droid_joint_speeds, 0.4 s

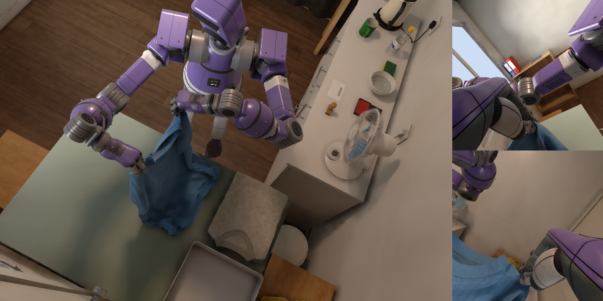R joints 85 33 -15 68 93 -98 -41, 542 -205 1308, 15 40 -90, 30 85 43, 0, tips 14 39 125, 22 49 125, 6 49 127, -12 47 122. L joints 97 20 -53 110 104 -69 -6, 305 -117 1306, -4 -32 -95, 14 94 -32, 0, tips 16 -40 125, 21 -51 126, 5 -51 126, -13 -47 122. Torso joints 522. Base. Camera 941 -74 2426, -41 11 -91, -10 98 16

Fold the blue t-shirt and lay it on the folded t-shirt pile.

[0.22, -0.21, -0.04, -0.12, -0.06, 0.14, 0.15, 1.00, 0.000, 0.000, 0.000, 0.000, 0.000, 0.000, 0.000, 0.000, 0.000, 0.000, 0.000, 0.000, 0.07, 0.25, 0.26, 0.00, 0.21, -0.10, 0.04, 1.00, 0.000, 0.000, 0.000, 0.000, 0.000, 0.000, 0.000, 0.000, 0.000, 0.000, 0.000, 0.000, 0.000, 0.000, 0.000, 0.000]
